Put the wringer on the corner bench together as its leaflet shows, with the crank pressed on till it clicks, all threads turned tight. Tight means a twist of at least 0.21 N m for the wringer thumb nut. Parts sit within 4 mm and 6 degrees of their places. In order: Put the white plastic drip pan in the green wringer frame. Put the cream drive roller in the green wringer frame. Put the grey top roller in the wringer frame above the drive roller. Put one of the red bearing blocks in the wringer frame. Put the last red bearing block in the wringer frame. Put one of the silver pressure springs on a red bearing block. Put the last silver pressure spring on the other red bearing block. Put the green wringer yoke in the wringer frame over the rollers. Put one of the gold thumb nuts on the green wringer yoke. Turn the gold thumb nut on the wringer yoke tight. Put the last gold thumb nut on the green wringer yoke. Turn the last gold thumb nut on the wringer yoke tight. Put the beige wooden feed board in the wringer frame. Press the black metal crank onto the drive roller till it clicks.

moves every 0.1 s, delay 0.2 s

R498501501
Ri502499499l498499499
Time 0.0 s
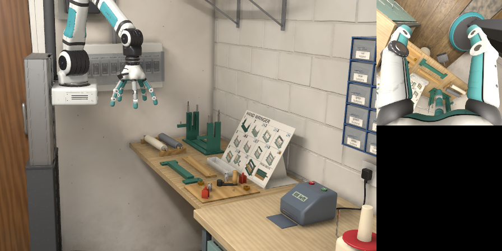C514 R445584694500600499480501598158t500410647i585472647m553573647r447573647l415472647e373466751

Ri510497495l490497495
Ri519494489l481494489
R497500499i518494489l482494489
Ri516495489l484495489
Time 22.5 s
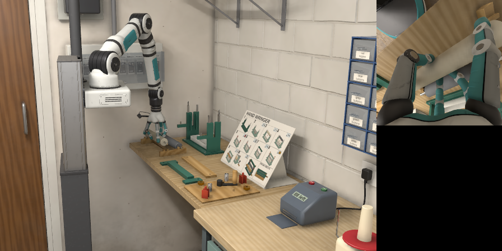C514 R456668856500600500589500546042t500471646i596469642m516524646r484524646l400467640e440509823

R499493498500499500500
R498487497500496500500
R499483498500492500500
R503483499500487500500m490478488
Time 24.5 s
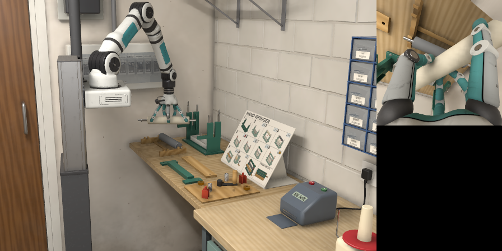C514 R474642860500600500500500600042t500470646i595468643m516524646r484524646l400467640e442496811

R513485501500482500500
R513485502500482500500i498501501
R512486502500482500500
R512487502500482500500
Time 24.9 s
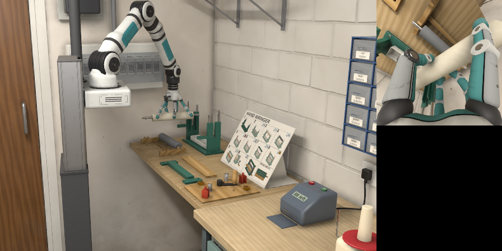C514 R480637861500600499471500596042t500470646i595468643m516524646r484523646l400467640e443495809

R513487501500482500500
R513487501500481500500i498502501m492477488r508479489
R513487502500481499500
R513488502500482499500
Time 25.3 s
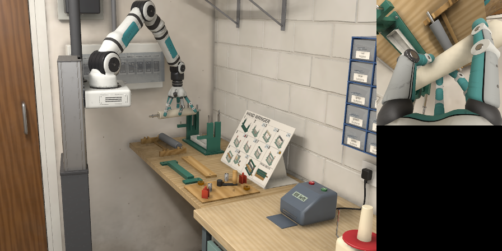C514 R486632863499600499445500584042t500470646i594468643m516524646r484523646l400467640e445494807

R514488502500482500500i497502502m493477488
R514488501500482500500
R514489502500482500500
R514489502500482500500
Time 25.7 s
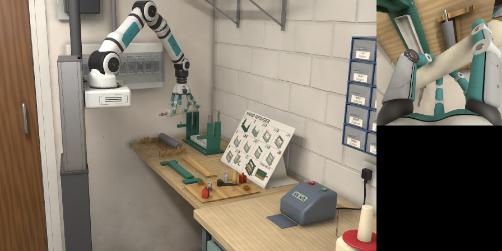C514 R493628864500600499424500565042t500470646i593469643m516524646r484523646l400467640e447495806

R515490502500482500500
R515490502500482500500
R516491502500482500500
R516492502500481499500
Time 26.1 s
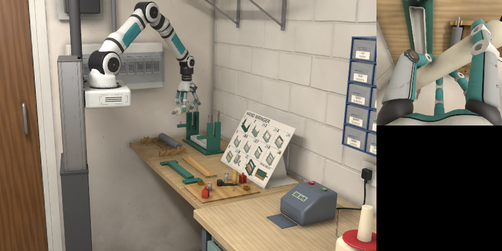C514 R500625865500600499409500540042t500470646i593469644m516524646r484523646l400467640e449496806

R516492502500481499500
R516492502500482500500
R516493503500482500500
R516493502500482500500
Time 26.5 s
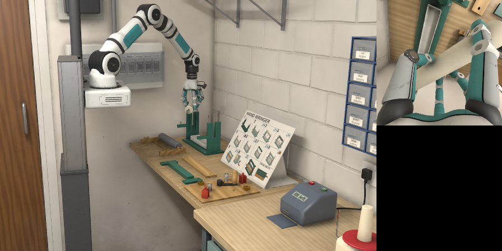C514 R507623867500600499401500512042t500470646i593469644m516524646r484523646l400467640e452499806

R517494502500482499500
R516498502500482499500t500526486i499502501m494476488r507479489
R515503502500482500500
R514510502500483500500
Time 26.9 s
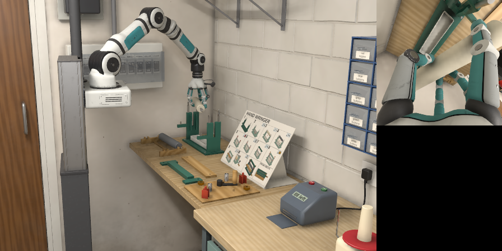C514 R515622869501600498401500484042t500470646i593469644m516524646r483523646l400467640e455502807

R512517501500487500500t500525486i499501500
R508523500500491499500
R504522500500495499500
R500517499i497503502r507479490
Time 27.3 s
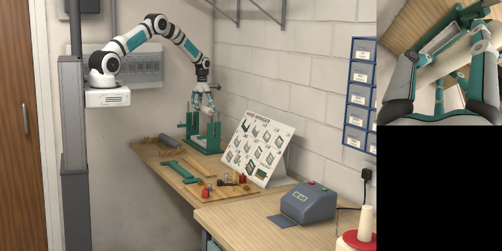C514 R521629870500600498408499462042t500470646i593468643m517523646r483523646l400467640e460510809

R499510499
hold
hold
R499496498
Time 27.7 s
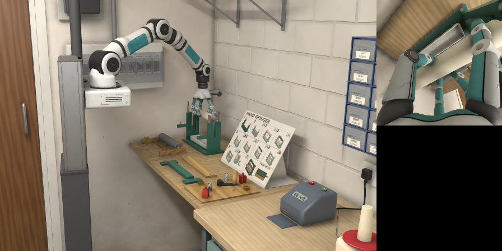C514 R522637870501600498409500459042t500470646i592468644m517523646r483523646l400467640e462516811

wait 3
R499495498
Rt500526486i498502501m495476489r506479490
hold
hold
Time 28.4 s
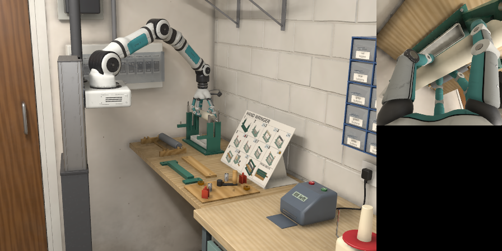C514 R522637870501600498409500459042t500470646i592468644m517523646r483523646l400467640e462516811

R498497498501499500500
R497498498i497503502
R497499498
R498501498
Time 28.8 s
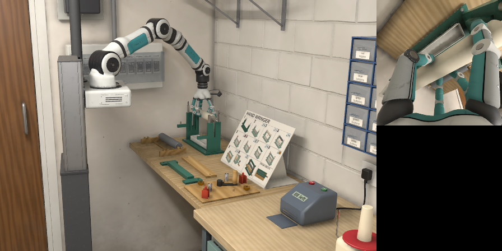C514 R521637870501600499409500458042t500470646i592468644m517523646r483523646l400467640e462515811

R499503499
R500505499500500500500
R499508499
R499510498
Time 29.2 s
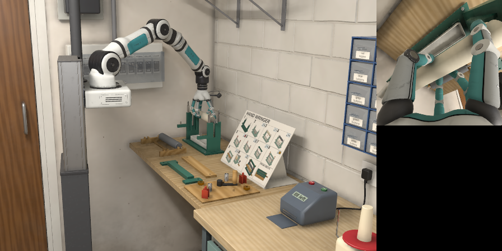C514 R521639870501600499409500458042t500470646i592469644m517523646r483523646l400467640e462516811

R499513498
R499514499
R499515499
R499515499
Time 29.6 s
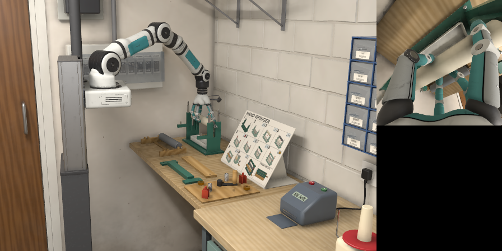C514 R521646870500600499409500458042t500470646i592469644m517523646r483523646l400467640e463520812

R499513498
R499511498
R499510499
R499508499
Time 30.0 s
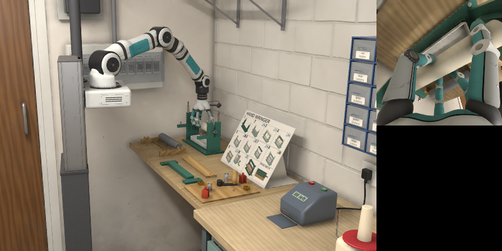C514 R521654870500600499409500458042t500470646i592469644m517523646r483523646l400467640e465526814

R499506499
R499505498
R499503499
R499501499i498502501m496476489r506480490
